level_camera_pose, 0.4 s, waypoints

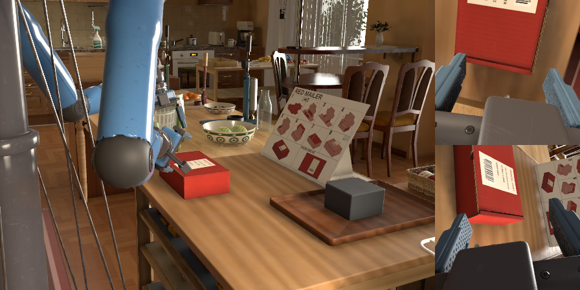R -109 366 1254, 23 38 89, 48 -84 23, 94. L -157 365 1520, 30 93 -19, -89 20 -41, 94. Base. Camera 1310, 0 27 96, 100 -1 0
R473592564523538589548416523094 L461591630530593481411520459094 B500500500

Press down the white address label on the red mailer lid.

done
